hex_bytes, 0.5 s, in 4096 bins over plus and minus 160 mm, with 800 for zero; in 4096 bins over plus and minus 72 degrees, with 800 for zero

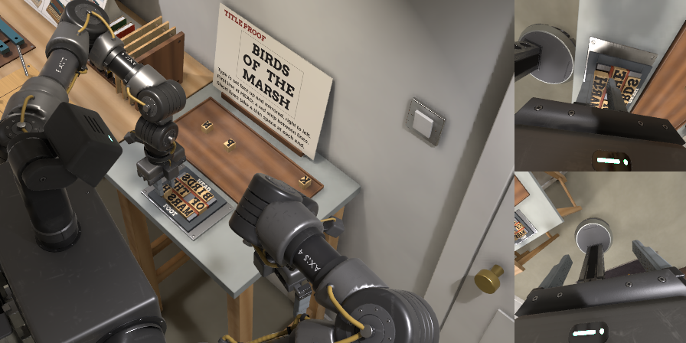R 54 1088 613, 0 100 0, 51 0 -86, 110. L -204 1439 1074, 0 100 1, 72 -1 70, 25. Camera 2347, 1 79 62, 100 -1 0

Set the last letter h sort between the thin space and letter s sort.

80080080080080080000080283985D800800800FFF
